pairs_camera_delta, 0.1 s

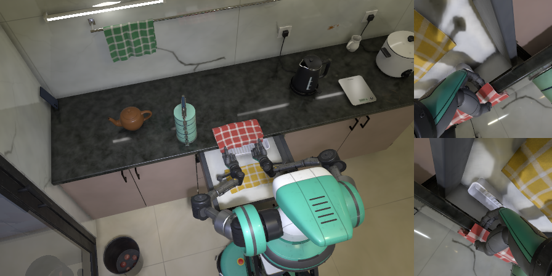R 304 23 1948, -24 -93 27, -6 29 96, 36, tips 15 21 124, 24 72 125, 6 72 125, -10 41 66, -21 39 59. L 105 69 1925, -24 -93 26, 6 -29 -96, 35, tips 15 -22 124, 23 -72 126, 6 -72 126, -10 -40 66, -22 -39 59. Base. Camera 2518, -1 -52 -85

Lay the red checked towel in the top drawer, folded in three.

R: position x=+1 y=-6 z=-11 thumb thumb_x=+0 thumb_y=+0 thumb_z=+0 ring ring_x=+0 ring_y=+0 ring_z=+0 little little_x=+0 little_y=+0 little_z=+0 | L: position x=+1 y=-6 z=-13 grip=+1 thumb thumb_x=+0 thumb_y=+0 thumb_z=+0 ring ring_x=+0 ring_y=+0 ring_z=+0 little little_x=+0 little_y=+0 little_z=+0 | base forward=+0 left=+0 turn_left=+0.0
